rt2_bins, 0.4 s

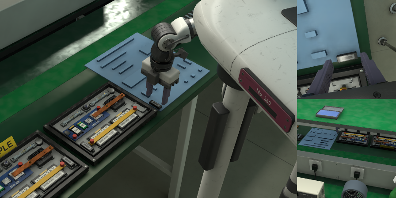R 551 62 39, 0 1 -100, -91 -41 -1, 51. Base. Camera -419 656 1040, 64 -37 -67, -44 -89 7

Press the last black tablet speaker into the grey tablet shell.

0 127 130 130 126 127 128 137 128 128 128
